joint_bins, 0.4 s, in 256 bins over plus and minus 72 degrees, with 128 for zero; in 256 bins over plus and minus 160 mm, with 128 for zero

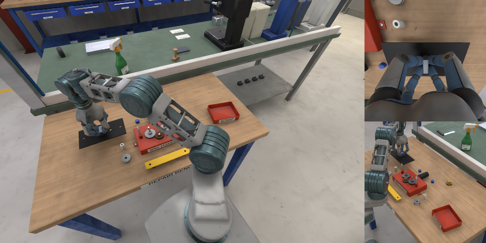R joints 30 -70 48 56 1 76 -1, 594 235 86, 0 0 -100, 77 64 0, 17, tips 0 -16 156, 19 0 157, 0 19 157, -17 0 156. Torso joints 560. Base. Camera 8 126 688, 56 -31 -76, -48 -88 0

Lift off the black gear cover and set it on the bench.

129 126 135 133 128 115 129 3 128 124 131 134 128 133 128 134 134 122 128 133 128 128 128 128
